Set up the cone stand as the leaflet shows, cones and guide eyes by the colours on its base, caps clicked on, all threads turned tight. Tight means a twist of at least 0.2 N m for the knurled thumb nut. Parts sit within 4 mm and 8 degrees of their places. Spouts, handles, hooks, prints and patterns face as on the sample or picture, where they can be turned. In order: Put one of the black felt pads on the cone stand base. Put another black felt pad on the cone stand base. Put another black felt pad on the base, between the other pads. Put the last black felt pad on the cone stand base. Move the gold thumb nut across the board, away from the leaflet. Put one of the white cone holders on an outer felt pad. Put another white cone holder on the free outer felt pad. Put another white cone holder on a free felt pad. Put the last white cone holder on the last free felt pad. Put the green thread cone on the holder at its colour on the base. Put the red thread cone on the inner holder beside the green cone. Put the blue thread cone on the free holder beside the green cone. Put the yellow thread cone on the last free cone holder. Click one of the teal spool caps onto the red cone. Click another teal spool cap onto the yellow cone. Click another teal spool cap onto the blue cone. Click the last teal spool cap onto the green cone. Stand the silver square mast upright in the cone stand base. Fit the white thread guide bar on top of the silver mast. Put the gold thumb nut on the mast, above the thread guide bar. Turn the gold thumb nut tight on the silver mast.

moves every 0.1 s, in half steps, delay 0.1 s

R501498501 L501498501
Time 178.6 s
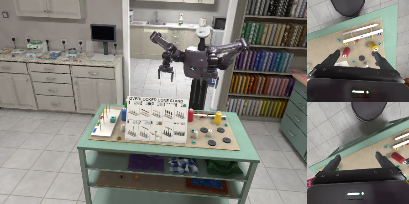C528 R534690715500600500591500458110e510611786 L618681667500600500591500458110e684603707

R501494501 L501494501
R500482503e501484496 L501482501e494484497
R502466504e501466496 L500466503e496468496
R503454503e501456496 L502454504e496458499
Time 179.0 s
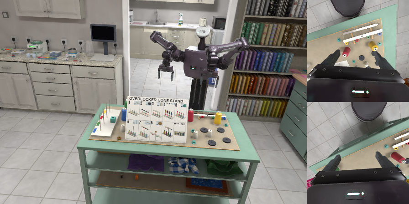C528 R534686715500600500591500458110e510608786 L618677667500600500591500458110e684600707

R503448503e504456496 L503450503e494456500
R501450501e504458496 L501452501e493458499
R501458501e503460494 L501456501e493460499
R501462501e503462494 L501460501e494462497
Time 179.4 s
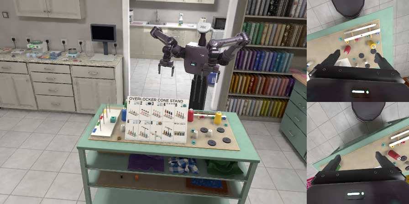C528 R534675715500600500591500458110e511598786 L619666667500600500591500458110e684590707

R501462501e500462494 L500462503e496462496
R500462503e500462494 L502464504e496462496
R500468503e498464493 L503468503e497464494
R503482503e498476493 L501482501e496476493
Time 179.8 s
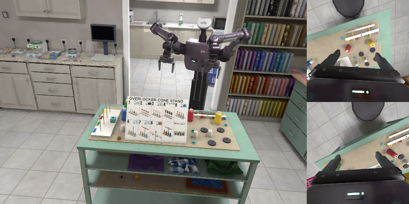C528 R534668715500600500591500458110e511590786 L619658667500600500591500458110e684581707

hold
L501500501
R499498501
hold
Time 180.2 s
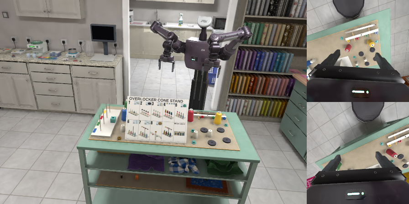C528 R534667715500600500591500458110e510588786 L618658667500600500591500458110e684580707

hold
hold
R500496503
R494494503497500500500
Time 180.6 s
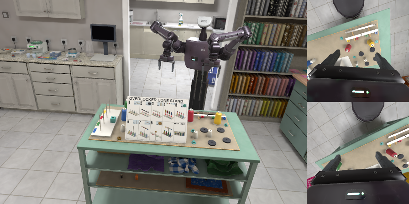C528 R534667715500600500591500458110e510588786 L618658667500600500591500458110e684580707

R489490503
R485488505497502500500e504492510
R482484505496502502500e505488515
R478482506494500500500e502490521
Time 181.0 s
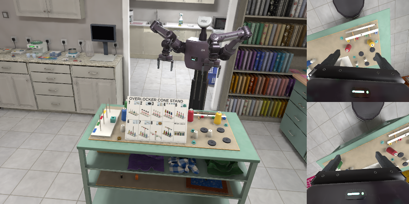C528 R530664716500600497591499458110e510587789 L618658667500600500591500458110e684580707

R473478508493500499500e501492525
R468476508492502500500e502492530
R465474511492502500500e504492531
R464472512490502499500e504494537
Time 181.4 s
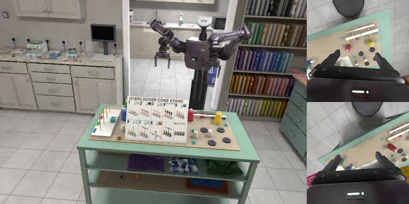C528 R523660717500600492590496457110e510586797 L618658667500600500591500458110e684580707

R462468514489502497500e502496541
R461466518489500497500e504496542
R459466519487500499500e504498545
R459466519486500498500e504502548
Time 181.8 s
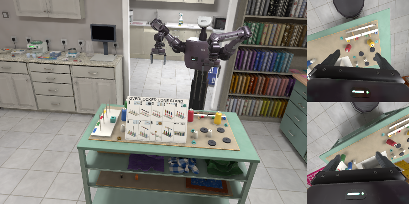C528 R514653720502598482590490457110e511585808 L618658667500600500591500458110e684580707

R461466521484498496500e503506552
R461468524482496496500e503512552
R461470524482496496500e501516554
R460472525480494498500e500520552
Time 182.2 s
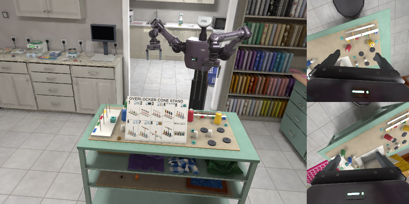C528 R505646724507595470590481461110e511588821 L618658667500600500591500458110e684580707

R460476525479490499500e500526552
R458484527477486501500e497534550
R457492525476480505500e494540547
R457502522476476508500e493546543
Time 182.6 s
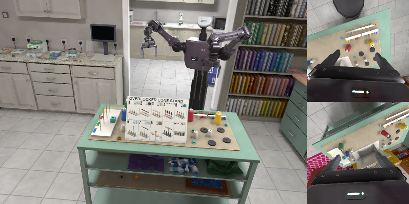C528 R495642730511588454594476476110e510596834 L618658667500600500591500458110e684580707

R457512519478474512500e490552537
R461522515476470516500
R466530509477466522500
R473538499479462525500e480560512
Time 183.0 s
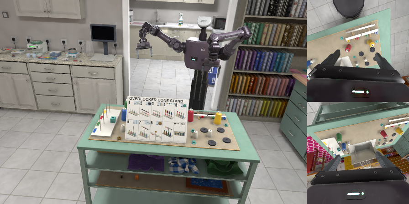C528 R485647733514580441599485502110e508609841 L618658668500600500591500458110e684580707

R481542491479460527500e477562501
R491546480481458529500e477560495
R502544472481456532500e476560485
R510542463480454533500e475560477
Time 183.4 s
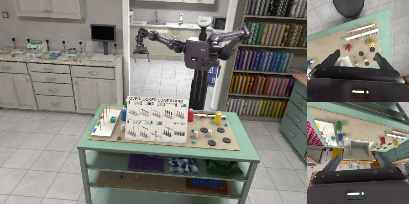C528 R482657728518573434593508535110e503622841 L618658667500600500591500458110e684580707

R517540456481452534500e474552470
R524538451483450539500e474544461
R531532447483450541500e476534455
R535528445484450543500
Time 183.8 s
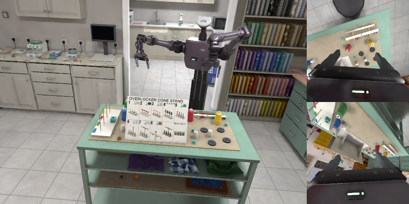C528 R487666717523569432567539563110e498632834 L618658667500600500591500458110e684580707

R538524445486448544500
R538520445487448546500e479520444
R540516447486450547500e483500445 Le496500496
R537510450487450548500e487492449
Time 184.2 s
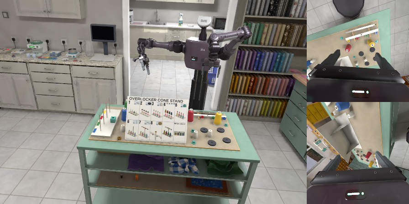C528 R495671705526571434523562575110e494635823 L618658667500600500591500458110e684580706

R534508452489448553500e487486447
R530506457490452551500e490482449
R525502463493454548500e492478451
R520502470493456548500e497474453
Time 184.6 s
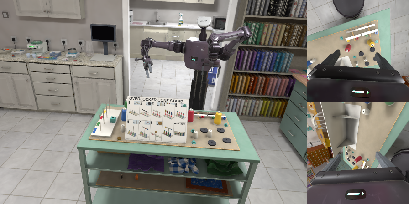C528 R501673695522575438469566568110e492631812 L618658667500600500591500458110e684580707

R513500474494460547500e499470460
R508496477495462545500e501466465
R504492479497464544500e502466466
R500492483498466542500e503470467
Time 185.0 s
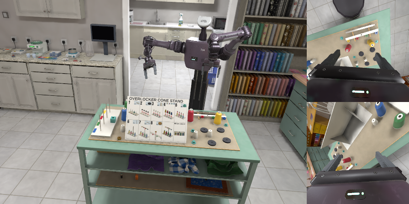C528 R502673689514579440430550551110e492624805 L618658667500600500591500458110e684580707

R495492487500470541500e505468474
R491490492500472538500e507466479
R490488493501476537500e507468481
R489490495502478532500e508470480
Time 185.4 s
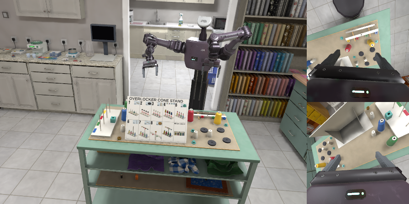C528 R500671686502581442409526533110e494617801 L618658667500600500591500458110e684580707

R487490496502482527500e508474483
R487488499502484524500e507478487
R490488499502486521500e505482489
R492492500502490516500e505484489
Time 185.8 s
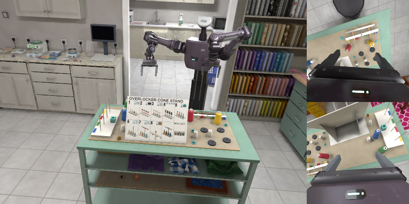C528 R497669685494582443402507520110e495613800 L618658667500600500591500458110e684580707

R493492502502494513500e505486491
R496494502502496510500e504490493
hold
hold
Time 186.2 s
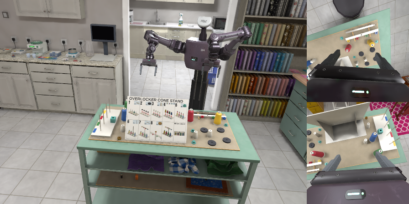C528 R495668685491582444401500517110e496611799 L618658667500600500591500458110e684581707

hold
hold
R503496503
R506496503
R506496503
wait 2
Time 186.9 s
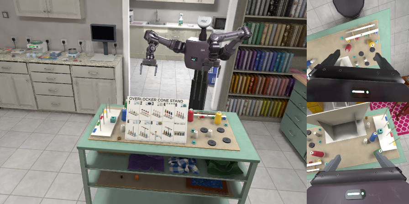C528 R496668685491582444401500517110e496611799 L618658667500600500591500458110e684581707

R503498503499498501500
hold
R500498503
hold
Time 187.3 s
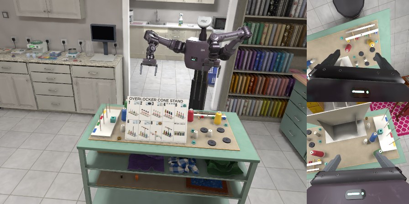C528 R496668686491582443401500516110e496611800 L618658667500600500591500458110e684581707

hold
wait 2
L503500500499502501500
L504500496500506503500
L505500489500510503500
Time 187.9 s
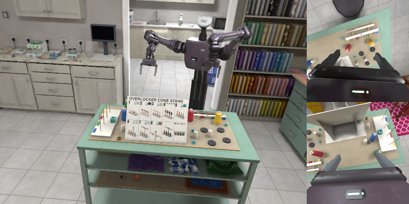C528 R496668686491582443401500516110e496611800 L618658666499600500589501455110e684581707

L505502483500514503500e498510487
L507502479500518506500e502516483
L509504473499522507500e507518484
L512506467499524507500e508520483
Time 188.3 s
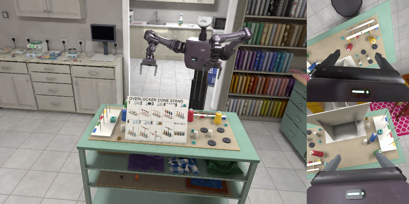C528 R495668685491582443401500516110e496611800 L619659662495600500583504444110e686584704

L516508463497528509500e507522481
L520510458496532507500e509524481
L524514454496534507500e511526480
L529518453495534509500e514530480
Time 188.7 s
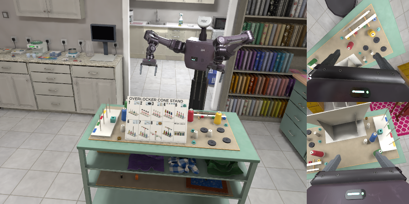C528 R496668686491582443401500516110e496611800 L623661652490599500567507426110e689589700

L537520450493536507500e516532480
L544522448492538506500e515534481
L550526448490538504500e517536483
L557532446490540504500e517538483
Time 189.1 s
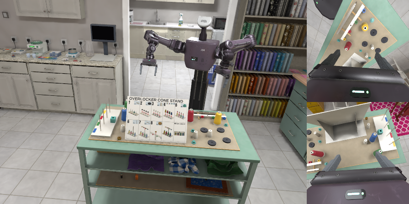C528 R496668685491582443401500516110e496611800 L632667640485599498543505410110e695596697

L564536447490540502500e518536484
L571540452490540499500e518538487
L578542456490540499500e518536490
L584546461491540497500e521538492
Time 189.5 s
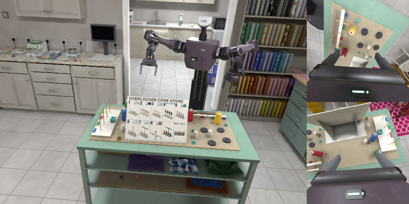C528 R496668685491582443401500516110e496611800 L648676629483598496514499401110e700604695

L590548467490538496500e521538492
L594548474491538495500e521538495
L596548481493538493500e518538495
L596548486494536492500e516532498
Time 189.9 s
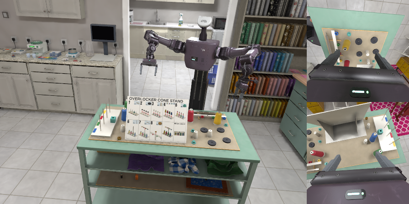C528 R496668685491582443401500516110e496611800 L671688622486599495481493402110e706613695

L596546492496534490500e514528500
L593544498496532490500e516526501
L591542503498530490500e513526501
L586538508500528492500e511528500
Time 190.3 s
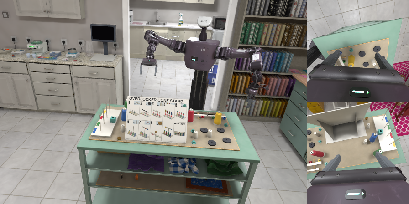C528 R496668685491582443401500516110e496611800 L692699621492600497458494410110e711619696

R500500503 L580534512500526492500
L572530514500524492500
L565524515501520493500
L556520517503516494500e504514501
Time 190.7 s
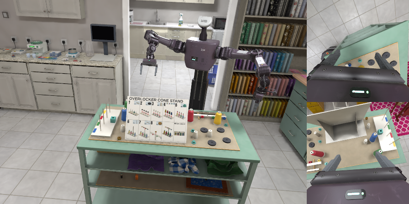C528 R496668685491582443401500516110e496611800 L706705623496600498444496417110e715623698

L546516516503514494500e503516500
L536512512501512496500
L524508509501508496500
L513502507500504497500
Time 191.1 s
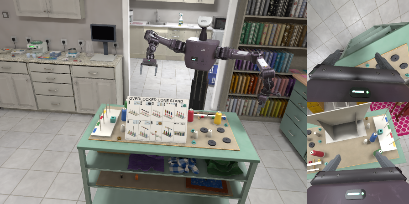C528 R496668685490582443401500516110e496611800 L714708626499600500437500423110e716625698

hold
L500498506
L499498504
hold
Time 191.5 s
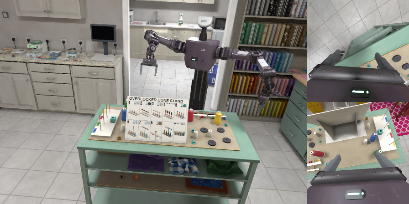C528 R496668685491582443401500516110e496611800 L715708626500600500436500423110e717625699

hold
hold
L499496504
L497494506
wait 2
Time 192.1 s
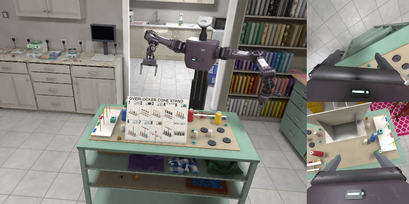C528 R496668685491582443401500516110e496611800 L715708626500600500436500423110e717625699

L499498504
hold
B500501498
B502503488
B505507472
B507512457
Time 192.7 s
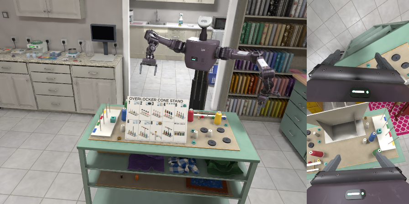C528 R491667691487582444402500522110e497611803 L706708620500600500432500427110e714625694

B509515445
B511517437
B512518433
B512518434
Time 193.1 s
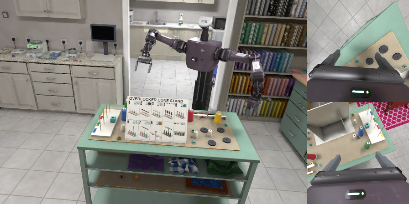C528 R480668708478582447407500538110e505611820 L679708601500600500420500439110e698625672

B511517437
B509514445
B507511457
B505507472
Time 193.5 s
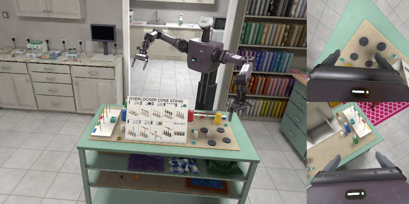C528 R471668727469582451415500553110e515611833 L650708588500600500411500454110e680625654

B502504487
hold
hold
hold
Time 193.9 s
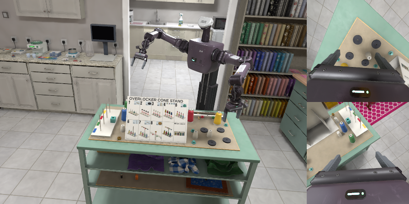C528 R470668730468582452416500555110e516611835 L646708587500600500410500456110e678625652

hold
hold
L500510503500502500465
L503526503500504500500
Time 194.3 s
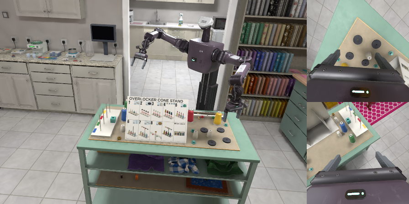C528 R470668730468582452417500555110e516611835 L646709587500600500410500456110e678625652

L503550503500508500500
L501572501500510500500
L501586501500512500500
L501590501499512501500
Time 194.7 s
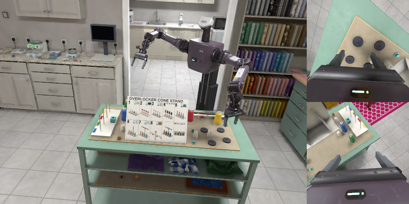C528 R470668730468582452417500555110e516611835 L646724587500600501407500463075e675631651

L503590500497512500500
L503584500497512500500
R502498504 L501570501500510500500
L500550503500506500500
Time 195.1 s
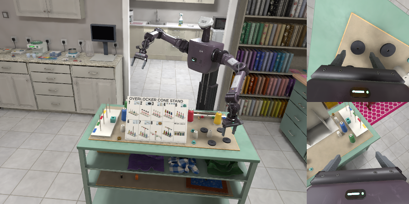C528 R470668730468582452417500555110e516611835 L646743586500600500404500471075e669639650

L500528503
L500512503
L500502503
hold
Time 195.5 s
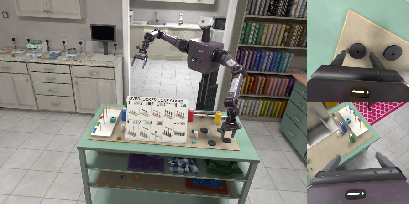C528 R470668730468582452417500555110e516611835 L646748586500600500404500472075e667642650

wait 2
L502502504
L503506503
L503512503
L500518503
